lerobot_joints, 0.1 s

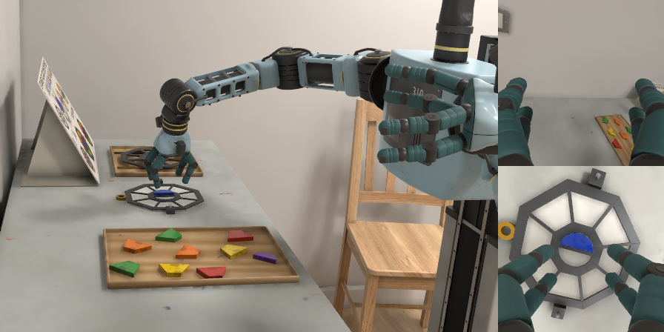R joints 78 69 -90 88 -109 83 4, 487 -473 59, 2 -27 -96, -96 -29 6, 56, tips 19 -36 131, 19 36 131, -19 37 131, -19 -37 131. L joints 4 39 68 125 -79 87 -88, 371 424 427, 89 -46 -7, -41 -85 34, 112, tips 19 66 131, 19 -66 131, -19 -66 131, -19 66 131. Torso joints 671. Base. Camera 749 1158 585, -26 -92 -28, -97 25 7
{"right_j1.pos": 77.8, "right_j2.pos": 69.5, "right_j3.pos": -89.9, "right_j4.pos": 88.0, "right_j5.pos": -109.4, "right_j6.pos": 82.8, "right_j7.pos": 4.3, "right_grip.pos": 50, "right_thumb_x.pos": 18.5, "right_thumb_y.pos": -36.4, "right_thumb_z.pos": 130.9, "right_index_x.pos": 18.6, "right_index_y.pos": 35.8, "right_index_z.pos": 131.0, "right_middle_x.pos": -18.6, "right_middle_y.pos": 36.8, "right_middle_z.pos": 130.9, "right_ring_x.pos": -18.6, "right_ring_y.pos": -36.8, "right_ring_z.pos": 130.8, "left_j1.pos": 3.6, "left_j2.pos": 39.0, "left_j3.pos": 68.3, "left_j4.pos": 125.2, "left_j5.pos": -78.5, "left_j6.pos": 87.4, "left_j7.pos": -88.3, "left_grip.pos": 100, "left_thumb_x.pos": 18.6, "left_thumb_y.pos": 66.1, "left_thumb_z.pos": 131.0, "left_index_x.pos": 18.6, "left_index_y.pos": -66.1, "left_index_z.pos": 131.0, "left_middle_x.pos": -18.6, "left_middle_y.pos": -66.1, "left_middle_z.pos": 131.0, "left_ring_x.pos": -18.6, "left_ring_y.pos": 66.2, "left_ring_z.pos": 131.0, "t1.pos": 671.3, "forward.pos": 0.0, "left.pos": 0.0, "turn_left.pos": 0.0}

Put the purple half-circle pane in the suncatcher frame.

{"right_j1.pos": 78.1, "right_j2.pos": 70.9, "right_j3.pos": -89.4, "right_j4.pos": 94.6, "right_j5.pos": -107.2, "right_j6.pos": 83.0, "right_j7.pos": -3.3, "right_grip.pos": 51, "right_thumb_x.pos": 18.5, "right_thumb_y.pos": -36.3, "right_thumb_z.pos": 130.4, "right_index_x.pos": 18.6, "right_index_y.pos": 35.6, "right_index_z.pos": 130.5, "right_middle_x.pos": -18.6, "right_middle_y.pos": 37.0, "right_middle_z.pos": 131.4, "right_ring_x.pos": -18.6, "right_ring_y.pos": -37.1, "right_ring_z.pos": 131.2, "left_j1.pos": 3.6, "left_j2.pos": 39.0, "left_j3.pos": 68.3, "left_j4.pos": 125.2, "left_j5.pos": -78.5, "left_j6.pos": 87.4, "left_j7.pos": -88.3, "left_grip.pos": 100, "left_thumb_x.pos": 18.6, "left_thumb_y.pos": 66.1, "left_thumb_z.pos": 131.0, "left_index_x.pos": 18.6, "left_index_y.pos": -66.2, "left_index_z.pos": 131.0, "left_middle_x.pos": -18.6, "left_middle_y.pos": -66.2, "left_middle_z.pos": 131.0, "left_ring_x.pos": -18.6, "left_ring_y.pos": 66.2, "left_ring_z.pos": 131.0, "t1.pos": 671.3, "forward.pos": -0.1, "left.pos": -0.1, "turn_left.pos": 0.0}
